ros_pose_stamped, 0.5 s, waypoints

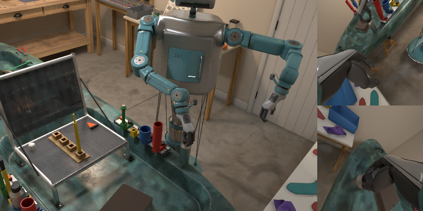R 548 89 146, 1 0 -100, 87 49 1, 24, tips 16 26 124, 24 65 125, 7 66 126. L 364 459 246, -24 20 -95, -73 61 31, 40, tips 15 -19 124, 24 -74 125, 6 -74 126. Base. Camera 1652 123 1066, -82 -14 -55, -21 98 6
right_pose: {position: {x: 0.5480, y: 0.0888, z: 0.1458}, orientation: {x: 0.505, y: 0.863, z: 0.003, w: 0.003}}
right_gripper: {position: 0.0241}
right_thumb: {thumb_x: 0.0156, thumb_y: 0.0262, thumb_z: 0.1243}
right_index: {index_x: 0.0239, index_y: 0.0650, index_z: 0.1252}
right_middle: {middle_x: 0.0066, middle_y: 0.0656, middle_z: 0.1257}
left_pose: {position: {x: 0.3640, y: 0.4589, z: 0.2455}, orientation: {x: 0.419, y: -0.894, z: -0.143, w: 0.066}}
left_gripper: {position: 0.0398}
left_thumb: {thumb_x: 0.0154, thumb_y: -0.0192, thumb_z: 0.1244}
left_index: {index_x: 0.0235, index_y: -0.0742, index_z: 0.1254}
left_middle: {middle_x: 0.0060, middle_y: -0.0738, middle_z: 0.1256}
base: {forward: 0.0000, left: 0.0000, turn_left: 0.000}

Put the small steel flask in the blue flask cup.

right_pose: {position: {x: 0.5296, y: 0.0802, z: 0.1821}, orientation: {x: 0.511, y: 0.860, z: 0.005, w: 0.005}}
right_gripper: {position: 0.0092}
right_thumb: {thumb_x: 0.0167, thumb_y: 0.0452, thumb_z: 0.1193}
right_index: {index_x: 0.0226, index_y: 0.0565, index_z: 0.1230}
right_middle: {middle_x: 0.0062, middle_y: 0.0558, middle_z: 0.1223}
left_pose: {position: {x: 0.3639, y: 0.4589, z: 0.2452}, orientation: {x: 0.419, y: -0.894, z: -0.143, w: 0.067}}
left_gripper: {position: 0.0397}
left_thumb: {thumb_x: 0.0155, thumb_y: -0.0198, thumb_z: 0.1240}
left_index: {index_x: 0.0236, index_y: -0.0742, index_z: 0.1254}
left_middle: {middle_x: 0.0060, middle_y: -0.0732, middle_z: 0.1251}
base: {forward: -0.0001, left: -0.0004, turn_left: 0.000}
